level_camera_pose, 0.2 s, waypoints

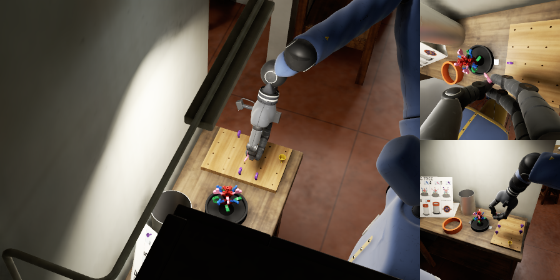R 153 1507 1177, -18 91 -37, 33 41 85, 0, tips 0 -7 175, 15 10 177, -15 2 175. Camera 1655, 1 78 63, 100 -2 0
R538877544482591463533541585000t500500500i500500500m500500500

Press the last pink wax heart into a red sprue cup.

R535877543482592466502534594000t500522488i500477488m500487493
